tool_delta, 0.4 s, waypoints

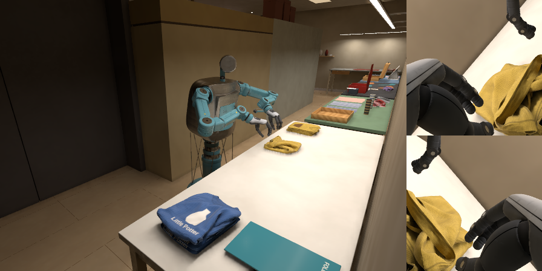R 395 513 1422, 36 93 -10, 89 -37 -24, 23, tips 15 28 124, 21 66 125, 4 66 125. L 503 512 1556, 17 93 -33, -41 37 83, 25, tips 16 -27 124, 21 -67 126, 4 -66 126. Base. Camera 1413, 0 34 94, 100 1 0

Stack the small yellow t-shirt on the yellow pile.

R471562462557501498501t500500500i500499500m500500500 L471437463443500501500t500500500
